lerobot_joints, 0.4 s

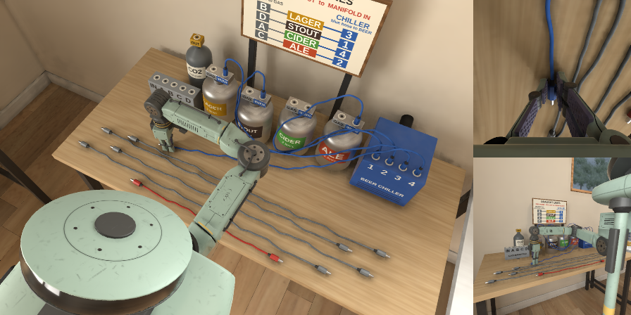R joints 13 96 -87 102 96 -91 -16, 627 314 800, 1 1 -100, -97 -25 -1, 15. Torso joints 574. Base. Camera 65 -249 1950, 47 23 -85, 46 -89 1
{"j1.pos": 13.1, "j2.pos": 95.7, "j3.pos": -86.9, "j4.pos": 101.7, "j5.pos": 95.7, "j6.pos": -91.4, "j7.pos": -15.7, "grip.pos": 13, "t1.pos": 574.2, "forward.pos": 0.0, "left.pos": 0.0, "turn_left.pos": 0.0}

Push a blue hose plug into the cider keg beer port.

{"j1.pos": 16.1, "j2.pos": 100.3, "j3.pos": -83.8, "j4.pos": 108.0, "j5.pos": 92.5, "j6.pos": -92.2, "j7.pos": -20.2, "grip.pos": 0, "t1.pos": 573.6, "forward.pos": 0.0, "left.pos": 0.0, "turn_left.pos": 0.0}
